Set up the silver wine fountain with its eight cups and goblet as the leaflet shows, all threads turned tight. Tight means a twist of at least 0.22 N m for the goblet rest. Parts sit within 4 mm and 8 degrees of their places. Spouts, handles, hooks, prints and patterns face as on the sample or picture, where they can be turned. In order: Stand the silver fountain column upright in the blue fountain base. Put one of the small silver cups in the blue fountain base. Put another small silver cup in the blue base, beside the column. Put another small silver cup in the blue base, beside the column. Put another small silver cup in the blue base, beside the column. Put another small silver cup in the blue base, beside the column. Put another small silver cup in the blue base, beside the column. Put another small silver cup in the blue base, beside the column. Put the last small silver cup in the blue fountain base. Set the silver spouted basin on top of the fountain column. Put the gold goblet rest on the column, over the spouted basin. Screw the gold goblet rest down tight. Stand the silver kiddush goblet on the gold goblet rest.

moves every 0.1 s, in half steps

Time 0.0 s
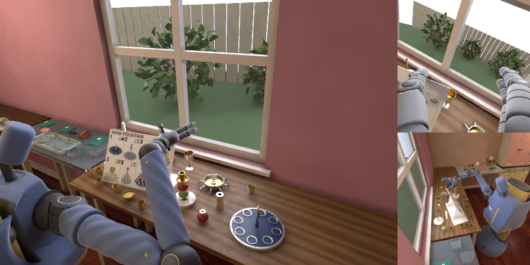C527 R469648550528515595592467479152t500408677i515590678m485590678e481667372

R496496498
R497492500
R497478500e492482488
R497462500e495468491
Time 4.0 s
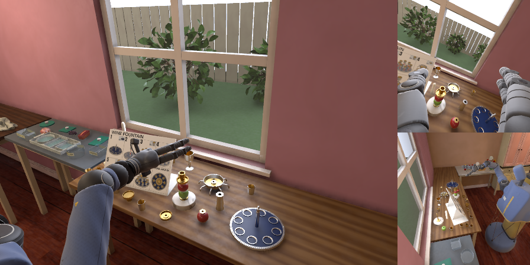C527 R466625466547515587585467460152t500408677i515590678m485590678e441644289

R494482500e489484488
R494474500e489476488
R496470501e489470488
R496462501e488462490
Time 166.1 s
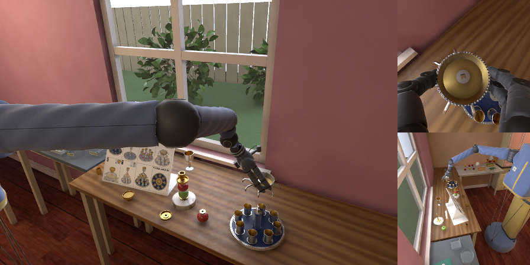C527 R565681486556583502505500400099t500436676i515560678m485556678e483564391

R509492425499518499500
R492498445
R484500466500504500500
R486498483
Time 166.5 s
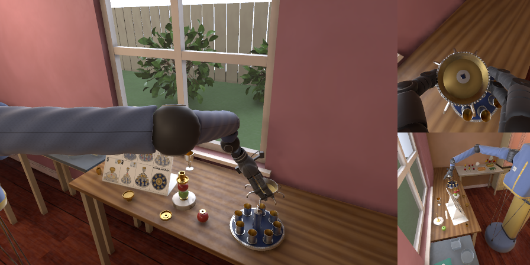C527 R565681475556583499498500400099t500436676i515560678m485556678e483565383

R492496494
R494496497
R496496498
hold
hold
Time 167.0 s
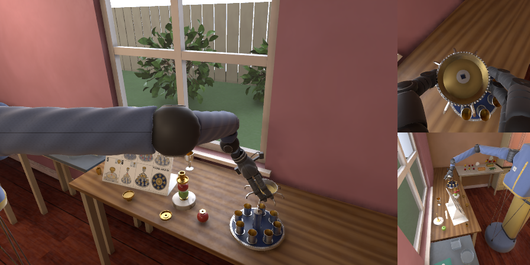C527 R565682474556583499498499400099t500436676i515560678m485556678e483565382

hold
hold
R496494501
hold
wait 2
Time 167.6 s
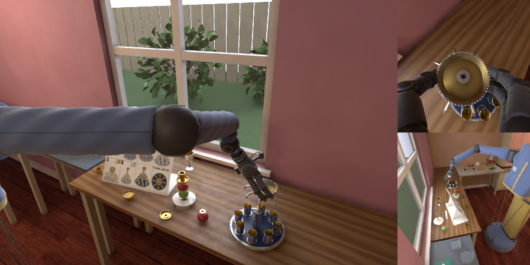C527 R564682475556583499498499400099t500436676i515560678m485556678e483565382

R486494485500498500500
R477496470
R469500452500498500500
R466506447500496500500
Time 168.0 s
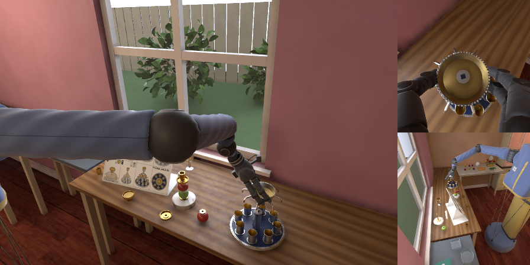C527 R560682468556583499500499400099t500436676i515560678m485556678e482565375

R469518450e497504456
R473528460500498500500
R481530477
R490530490
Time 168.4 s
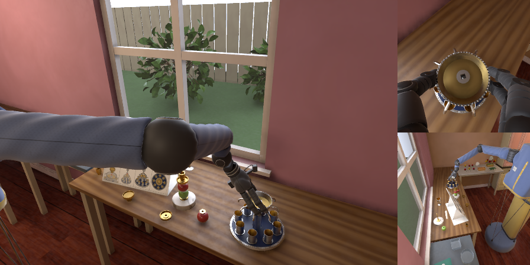C527 R556689461556583500501499400099t500436676i515560678m485556678e481566367

R496524498
R496522498
R496520498
R497518500
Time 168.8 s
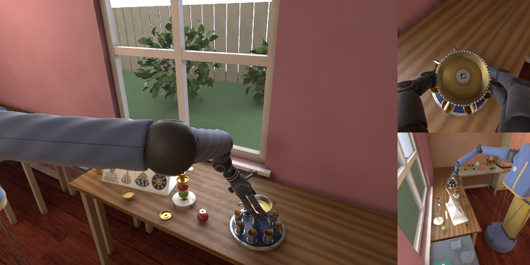C527 R556694461556583500501499400097t500437676i515560678m485555678e482568368

R497514500
R494512500
Rt500509501i500488500
R496500501
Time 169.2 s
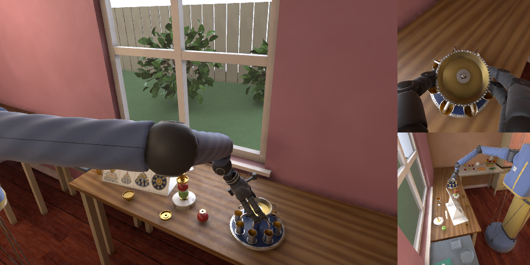C527 R556697461556583500501499400098t500438677i515560678m485555678e482569369

hold
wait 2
R496494501t500505500i500494500m500495500
Rt500500499i500499500m500499500
Rt500498500i500501500m500501500
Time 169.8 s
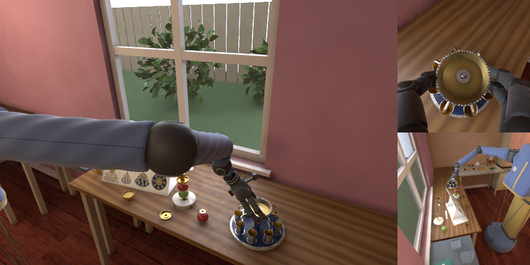C527 R556697461556583500501499400099t500437677i515561678m485556678e482569370

Rt500497500i500502500m500503500
R496494501t500496500i500503500m500504500
Rt500493500i500507500m500511500
Rt500488500i500516500m500520499
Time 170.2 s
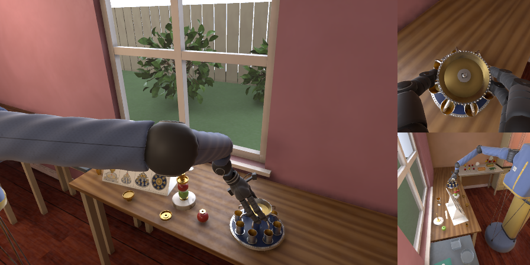C527 R556697461556583500501499400106t500434676i515564678m485560678e482569370

Rt500489500i500516500m500517500
Rt500492500i500509500m500510500
Ri500501500
hold
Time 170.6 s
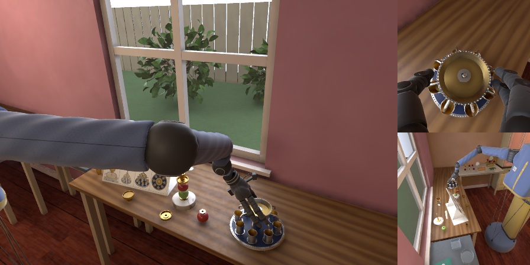C527 R556697461556583500501499400135t500421677i515579678m485578678e482569370

hold
hold
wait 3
R494478500t500510500i500491500m500492500
R492460500t500514500i500488500m500489500
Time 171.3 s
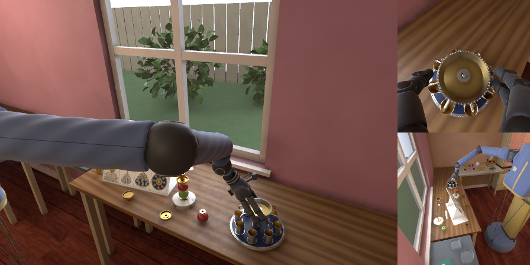C527 R556696461556583500501499400131t500422677i515576678m485577678e482569369

R489444500500498500500i500488500m500489500
R480438502i500488500m500489500
R457438507500492503500t500503500i500488500m500489500e498480477
R433446511498484507500t500503500i500488500m500489500e495480472
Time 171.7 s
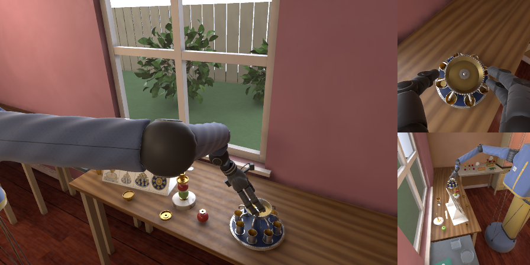C527 R551685462556583502504500400104t500434677i515560678m485562678e481565364

R410462516498476510500t500506500i500488500m500489500e494488464
R398480523498472513500t500508500i500489500m500488500e494498470
R390496524498470513500t500509500i500495500m500490500e496500476
R390504524495468513500t500509500i500496500m500495500
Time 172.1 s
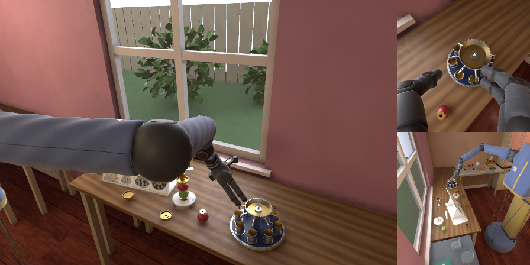C527 R531680466548587511523500403084t500442677i515548678m485549678e479563357

R390506524495468513500t500509500m500497500
R389510525495468513500t500499500i500499500m500499500
R389510525495468513500t500502500i500496500m500496500
R389510525494468514500t500503500i500499500m500499500e505498511
